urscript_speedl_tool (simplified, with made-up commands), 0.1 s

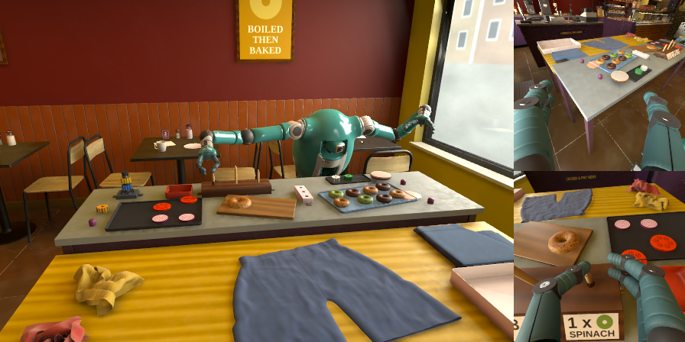R -235 535 1545, 13 50 -85, -99 2 -14, 24, tips 0 -21 146, 12 20 146, -12 20 146. L 942 425 1953, -47 32 -82, -87 -1 49, 126, tips 0 75 145, 12 -74 147, -12 -74 147. Base. Camera 1514, 0 33 94, 100 0 0

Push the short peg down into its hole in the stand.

right: speedl(in_tool([-0.030, -0.002, 0.013, 0.00, 0.00, 0.00]), a=5)
right: rq_move(206)
right: set_thumb([0.000, 0.000, 0.000])
right: set_index([0.000, 0.000, 0.000])
right: set_middle([0.000, 0.000, 0.000])
left: speedl(in_tool([0.000, 0.000, 0.000, 0.00, 0.00, 0.00]), a=5)
left: rq_move(0)
left: set_thumb([0.000, 0.000, 0.000])
left: set_index([0.000, 0.000, 0.000])
left: set_middle([0.000, 0.000, 0.000])
set_base([0.000, 0.000, 0.00])
